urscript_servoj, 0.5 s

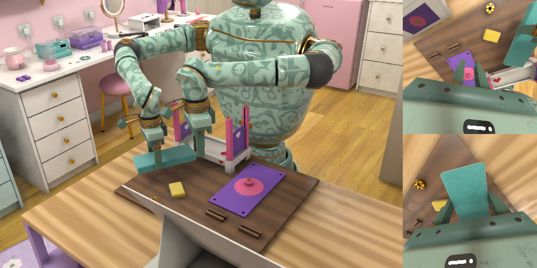R joints 103 23 -101 87 -117 94 -113, 544 -81 848, 1 0 -100, -52 -86 -1, 77. L joints 116 22 -100 81 137 -107 55, 565 121 960, 0 1 -100, -59 -80 -1, 22. Torso joints 229. Base. Camera 1234 686 1501, -67 -56 -49, -61 79 -5
servoj([1.8054, 0.3985, -1.7600, 1.5186, -2.0391, 1.6380, -1.9749]) # right
rq_move(77) # right
servoj([2.0314, 0.3880, -1.7406, 1.4175, 2.3853, -1.8732, 0.9682]) # left
rq_move(204) # left
set_torso([0.229])
set_base([0.000, 0.000, 0.0000])

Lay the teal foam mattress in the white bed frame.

servoj([1.7685, 0.4106, -1.6947, 1.6463, -2.1267, 1.7124, -1.5047]) # right
rq_move(100) # right
servoj([2.0302, 0.3881, -1.7407, 1.4175, 2.3839, -1.8723, 0.9677]) # left
set_base([0.000, 0.000, 0.0001])
